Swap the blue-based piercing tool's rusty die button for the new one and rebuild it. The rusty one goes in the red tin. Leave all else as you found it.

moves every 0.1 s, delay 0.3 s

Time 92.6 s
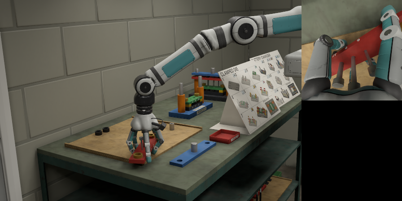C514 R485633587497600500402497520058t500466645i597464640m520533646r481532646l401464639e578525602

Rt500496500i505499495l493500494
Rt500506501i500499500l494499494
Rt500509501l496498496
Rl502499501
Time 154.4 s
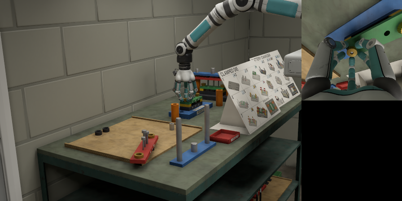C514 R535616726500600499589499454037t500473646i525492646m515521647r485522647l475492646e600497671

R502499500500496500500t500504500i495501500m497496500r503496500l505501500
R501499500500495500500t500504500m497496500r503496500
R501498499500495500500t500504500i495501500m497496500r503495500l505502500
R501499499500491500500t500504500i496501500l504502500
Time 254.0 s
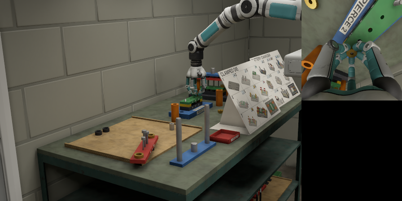C514 R553616752500600500429500570021t500481645i517494645m510515645r489515645l483494645e610504683

R501497500501449500500
R500497500501449500500
R500497499500450500500
R501497499500450500500
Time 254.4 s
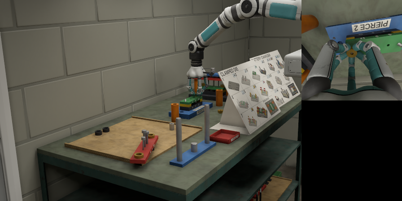C514 R553616752500600500400500501021t500481645i517494645m511515645r489515645l483494645e610504683

R501497500500449500500
R501497500500449500500
R501497499500449501500
R501497499500449501500
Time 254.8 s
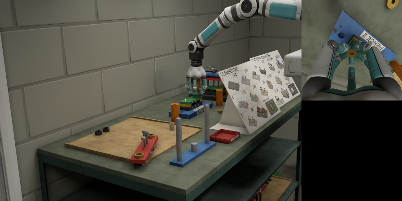C514 R553616752500600500427500432021t500481645i517494645m511515645r489515645l483494645e610504683

R501497499500449500500
R501497499500448500500
R501497499500455500500
R501497499500475500500i476510483m488479485r514477483l524507484
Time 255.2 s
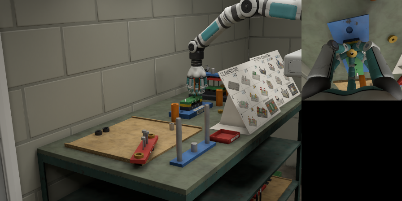C514 R553616752500600500495500400021t500482645i517494645m511515645r489515646l483495645e610504683

hold
hold
hold
hold
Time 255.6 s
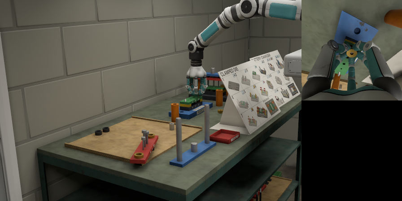C514 R553616752500600499545499411021t500481645i517494645m511515645r488515646l483494645e610505683

hold
R501495499
hold
hold
R501498499
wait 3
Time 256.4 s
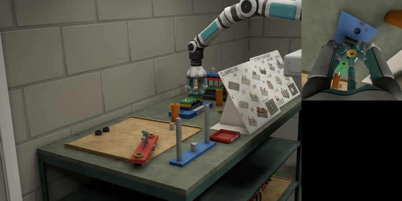C514 R553616752500600499545499411021t500481645i517494645m511515645r488515646l483494645e610504683

R501497499500502500500t500513493i482507489m491485490r511483489l518505489
R501496499500504500500t500504498i494502497m497495497r503495497l506502497
R501495499500504500500t500499500i501500500m500501500r499500500l499500500
R501496499500505500500
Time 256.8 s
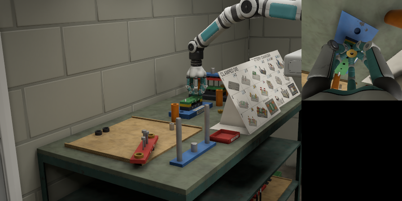C514 R553616752500600499545499411021t500481645i517494645m511515645r488515646l483494645e610505683

R501497499501510500500t500500499m500500499r500500499
R501498499500517500500t500499499i500500499m500500499r500500499l500499499
R501499499500531500500t500497499i503500499m502502499r499502499l498499499
R501500499500545500500t500497500i503500499m502503500r498503500l497498499
